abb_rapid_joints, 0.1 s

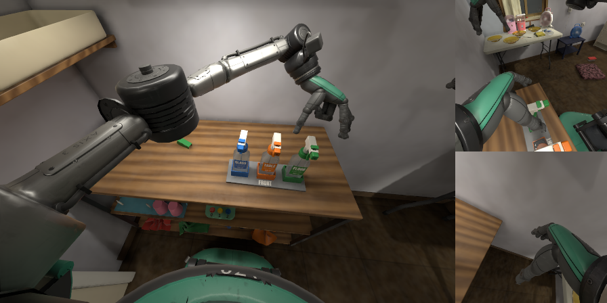R joints 68 88 -40 97 80 -77 18, 490 -498 351, 0 0 -100, 99 -17 0, 96, tips 15 -12 123, 21 106 124, 4 106 125, -13 107 122, -28 104 102. L joints 93 -12 -81 38 128 -84 -34, 437 -197 266, -53 1 -85, 5 100 -2, 96, tips 15 11 123, 23 -104 125, 6 -104 126, -10 -40 66, -21 -39 60. Torso joints 259. Base. Camera 127 8 545, 62 8 -78, 11 -99 -1
T_ROB_R: MoveAbsJ [67.7,87.6,-39.5,96.7,80.1,-76.8,17.8], vmax, fine, tool0;
T_ROB_R: g_MoveTo 96.0;
T_ROB_R: Set_thumb [15.0,-12.0,123.1];
T_ROB_R: Set_index [21.1,105.6,124.2];
T_ROB_R: Set_middle [4.0,106.3,125.3];
T_ROB_R: Set_ring [-12.5,106.7,121.6];
T_ROB_R: Set_little [-28.1,104.4,102.2];
T_ROB_L: MoveAbsJ [93.2,-11.8,-81.1,37.8,127.9,-83.5,-34.4], vmax, fine, tool0;
T_ROB_L: g_MoveTo 96.0;
T_ROB_L: Set_thumb [14.7,11.5,122.9];
T_ROB_L: Set_index [23.1,-103.7,124.9];
T_ROB_L: Set_middle [5.8,-103.7,125.6];
T_ROB_L: Set_ring [-9.5,-40.1,65.8];
T_ROB_L: Set_little [-20.8,-39.4,59.6];
Set_torso [258.6];
Set_base [0.0,0.0,0.0];

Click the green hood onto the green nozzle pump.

T_ROB_R: Set_thumb [14.9,-12.0,123.1];
T_ROB_L: Set_thumb [14.7,11.9,122.8];
T_ROB_L: Set_index [24.1,-106.0,123.8];
T_ROB_L: Set_middle [6.1,-106.7,125.6];
T_ROB_L: Set_ring [-9.6,-40.3,65.6];
T_ROB_L: Set_little [-20.6,-39.4,59.8];
Set_base [0.0,-0.1,0.0];
